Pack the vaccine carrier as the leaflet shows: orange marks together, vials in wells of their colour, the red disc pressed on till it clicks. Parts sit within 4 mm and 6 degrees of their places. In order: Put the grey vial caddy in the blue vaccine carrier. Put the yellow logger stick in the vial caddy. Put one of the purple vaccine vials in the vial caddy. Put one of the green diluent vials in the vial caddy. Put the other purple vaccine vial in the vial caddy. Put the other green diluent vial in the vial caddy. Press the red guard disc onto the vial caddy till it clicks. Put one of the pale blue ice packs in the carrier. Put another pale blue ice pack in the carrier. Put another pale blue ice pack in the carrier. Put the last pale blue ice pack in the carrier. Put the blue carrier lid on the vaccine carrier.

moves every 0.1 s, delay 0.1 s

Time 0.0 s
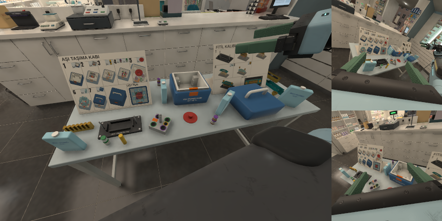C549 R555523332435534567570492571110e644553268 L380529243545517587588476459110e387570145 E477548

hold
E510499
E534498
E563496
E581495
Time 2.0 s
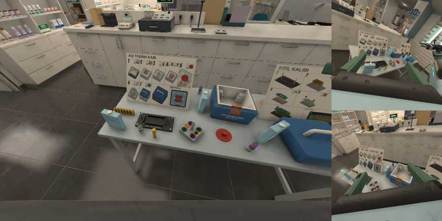C547 R591522307466532588592491539110e648556217 L395528293576516563565477428110e363575206 E500547

R500478499500500500500e500479499 L500479499500500500500e501482504
R500480499e500479497 L500480499e501482502
R499483499e500481496 L500482500e501483501
R499482500e500480497 L500482500e501483501
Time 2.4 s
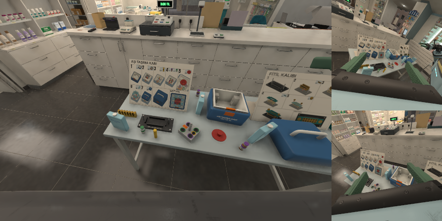C547 R590523313466532588592491539110e648557224 L395529299576516563565477428110e364578215 E500547

R500482501e500478496 L500482501e501483502
R500488502499500500500e500480495 L500487502499500500500e502484501
R500496504498500500500e499484494 L500495504498500500500e503487499
R500503505498500500500e499493498 L500503505498500500500e502495501
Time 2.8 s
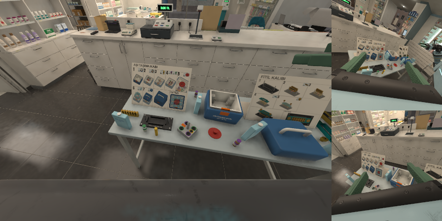C547 R590526325466533588592492539110e647558232 L395532310576516563565477428110e364581226 E500547

Le501500502
L500503501499500500500
hold
hold
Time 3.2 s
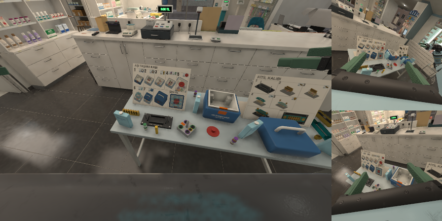C547 R590529328466534587592492539110e647560234 L395535314576517563565476428110e365583228 E500547

hold
R500500500
R500501500499500501500
R500503500498501501500e500502502
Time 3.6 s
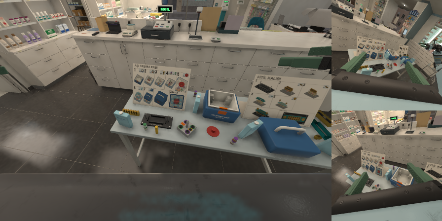C547 R590529328465535587592493539110e647560234 L395535314576517563565476428110e365583228 E500547

R499505501497501502500e499502505
R498506502496501503500e499503506
R498507502495501503500e499503506
R498510502494501503500e499503506
